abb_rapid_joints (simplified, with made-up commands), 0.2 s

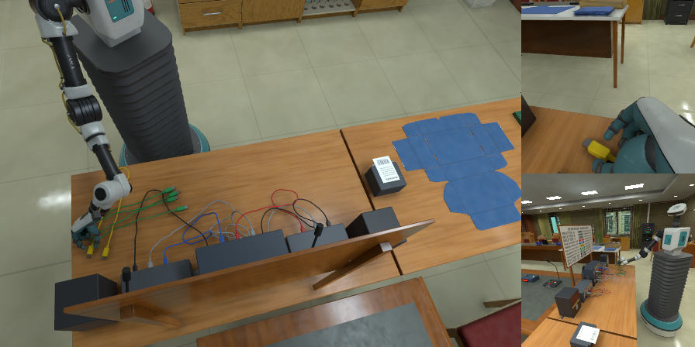R joints 25 19 44 -37 -64 147, 490 -566 25, 50 -35 -79, -57 -82 0, 15, tips 15 26 124, 15 68 125, 6 43 74, -10 40 66, -21 40 59. Torso joints 433. Base. Camera 1058 -407 1231, -27 37 -89, 70 71 8
MoveAbsJ [24.6,18.6,43.8,-37.3,-63.7,147.2], v10, fine, tool0;
g_MoveTo 14.6;
Set_thumb [15.2,26.1,124.1];
Set_index [15.4,68.0,125.0];
Set_middle [6.2,43.3,73.7];
Set_ring [-9.6,40.0,65.9];
Set_little [-21.0,39.5,59.1];
Set_torso [433.4];
Set_base [0.0,0.0,0.0];

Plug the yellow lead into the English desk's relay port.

MoveAbsJ [25.4,18.3,40.2,-38.8,-61.1,149.0], v80, fine, tool0;
g_MoveTo 14.4;
Set_thumb [15.2,26.3,124.1];
Set_index [14.9,68.3,124.8];
Set_middle [6.1,43.5,74.0];
Set_ring [-9.7,39.9,65.8];
Set_little [-21.2,39.5,58.9];
